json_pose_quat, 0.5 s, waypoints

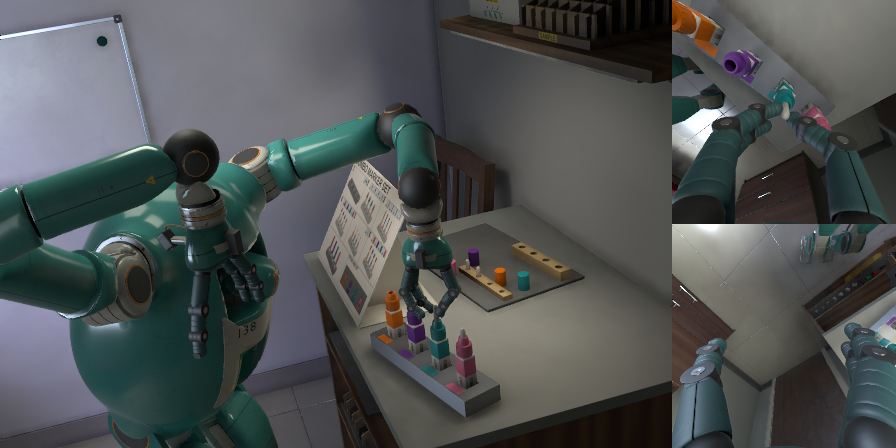R 307 -314 346, 0 0 -100, 0 100 0, 126, tips 0 -75 146, 12 74 147, -12 74 147. L 480 66 160, 1 0 -100, 100 -4 1, 9, tips 0 11 146, 12 -9 146, -12 -21 147. Base. Camera 861 -1082 832, -40 84 -37, 92 37 -14
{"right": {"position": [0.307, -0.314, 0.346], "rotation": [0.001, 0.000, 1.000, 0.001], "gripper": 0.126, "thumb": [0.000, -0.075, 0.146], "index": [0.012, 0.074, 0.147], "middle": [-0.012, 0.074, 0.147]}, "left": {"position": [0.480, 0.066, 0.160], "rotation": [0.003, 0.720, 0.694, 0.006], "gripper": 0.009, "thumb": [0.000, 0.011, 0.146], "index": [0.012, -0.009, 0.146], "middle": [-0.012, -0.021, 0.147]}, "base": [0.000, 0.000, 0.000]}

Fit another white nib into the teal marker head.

{"right": {"position": [0.306, -0.314, 0.346], "rotation": [0.000, 0.000, 1.000, 0.000]}, "left": {"position": [0.480, 0.066, 0.159], "rotation": [0.001, 0.720, 0.694, -0.002], "gripper": 0.017, "thumb": [0.000, 0.016, 0.146], "index": [0.012, -0.014, 0.146], "middle": [-0.012, -0.026, 0.147]}}
